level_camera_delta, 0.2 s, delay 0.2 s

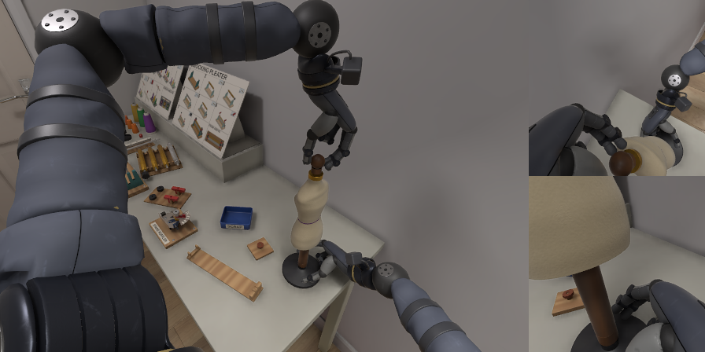R 109 613 418, -75 66 4, -2 -9 100, 66, tips 19 6 124, 24 87 125, 8 87 125, -10 41 64, -21 39 58. L 104 275 417, -33 94 -9, -90 -34 -26, 31, tips 15 -24 124, 23 -69 126, 7 -70 125, -10 -41 66, -22 -39 59. Base. Head 45 37. Camera 1438, 0 60 80, 100 0 0

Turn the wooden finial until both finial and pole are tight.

R500507499499500499498t496502500i500500500m498499500r500500499l501500499 L500501503500393500501t500500500i500501500m500501500r500500500l500500500 B500500500
